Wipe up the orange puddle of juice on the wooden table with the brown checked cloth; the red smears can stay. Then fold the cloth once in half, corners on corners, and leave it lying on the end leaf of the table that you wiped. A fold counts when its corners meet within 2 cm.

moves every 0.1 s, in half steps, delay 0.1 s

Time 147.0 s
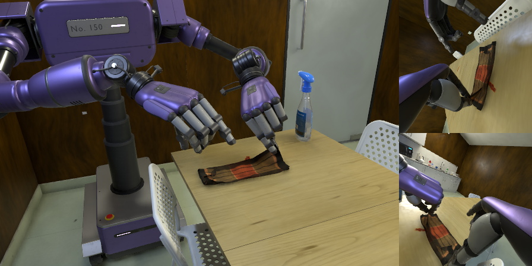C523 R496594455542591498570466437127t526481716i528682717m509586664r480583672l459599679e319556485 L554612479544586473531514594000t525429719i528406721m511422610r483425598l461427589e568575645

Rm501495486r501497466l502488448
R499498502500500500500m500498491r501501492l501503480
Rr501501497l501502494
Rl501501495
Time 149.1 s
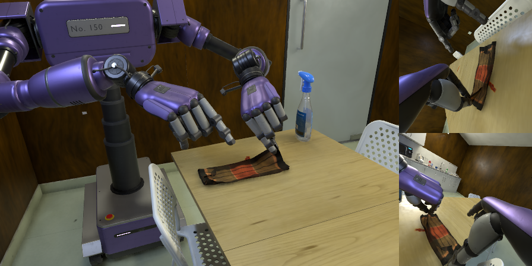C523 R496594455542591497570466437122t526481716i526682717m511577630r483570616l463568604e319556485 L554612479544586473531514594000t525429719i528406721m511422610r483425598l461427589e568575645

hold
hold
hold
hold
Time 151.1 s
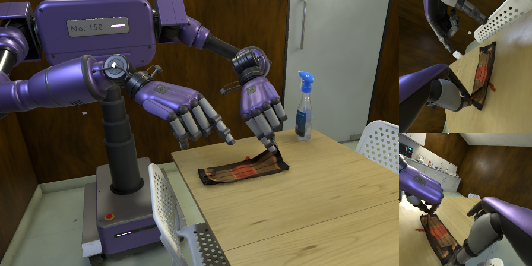C523 R496594455542591497570466437122t526481716i526682717m511577630r483570616l463568604e319556485 L554612479544586473531514594000t525430719i528406721m511422610r483425598l461427589e568575645

hold
hold
hold
hold
hold
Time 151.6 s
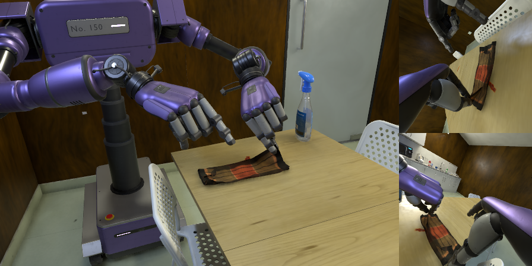C523 R496594455542591497570466437122t526481716i526682717m511577630r483570616l463568604e319556485 L554612479544586473531514594000t525429719i528406721m511422610r483425598l461427589e568575645

hold
hold
hold
hold
hold
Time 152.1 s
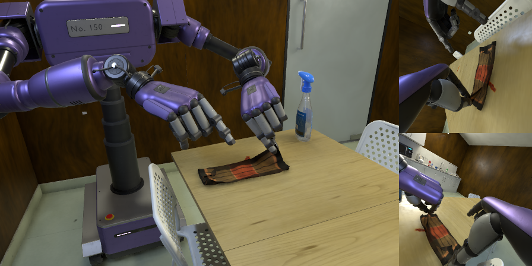C523 R496594455542591497570466437122t526481716i526682717m511577630r483570616l463568604e319556485 L554612479544586473531514594000t525429719i528406721m511422610r483425598l461427589e568575645

hold
hold
hold
hold
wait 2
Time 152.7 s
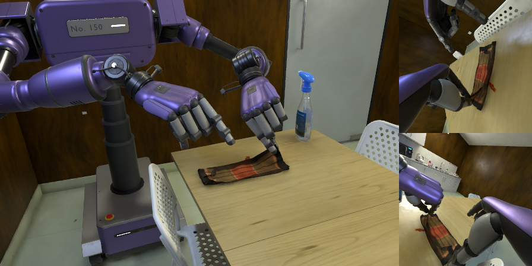C523 R496594455542591497570466437122t526481716i526682717m511577630r483570616l463568604e319556485 L554612479544586473531514594000t525429719i528406721m511422610r483425598l461427589e568575645

hold
hold
hold
hold
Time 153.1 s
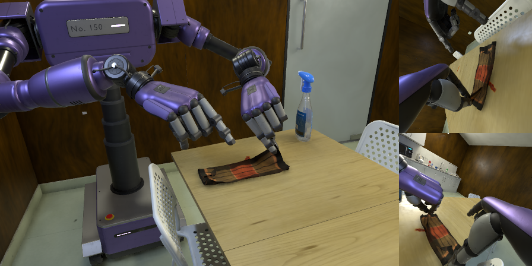C523 R496594455542591497570466437122t526481716i526682717m511577630r483570616l463568604e319556485 L554612479544586473531514594000t525429719i528406721m511422610r483425598l461427589e568575645

hold
hold
hold
hold
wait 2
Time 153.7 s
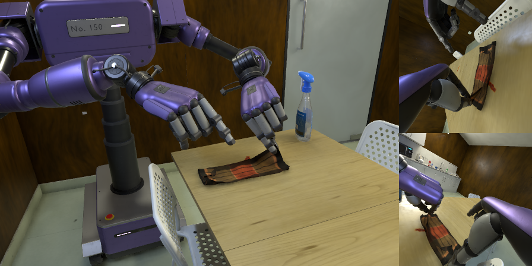C523 R496594455542591497570466437122t526481716i526682717m511577630r483570616l463568604e319556485 L554612479544586473531514594000t525429719i528406721m511422610r483425598l461427589e568575645

hold
hold
hold
hold
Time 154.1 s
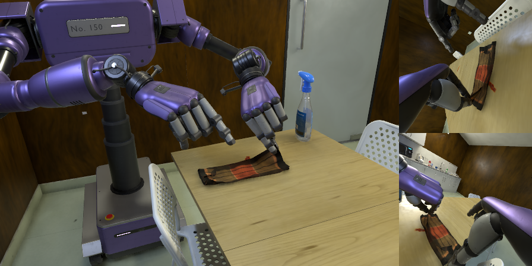C523 R496594455542591497570466437122t526481716i526682717m511577630r483570616l463568604e319556485 L554612479544586473531514594000t525429719i528406721m511422610r483425598l461427589e568575645

hold
hold
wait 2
R503510503505500505500t500502501i500491502
R507522502511498509500t500510501i500482502
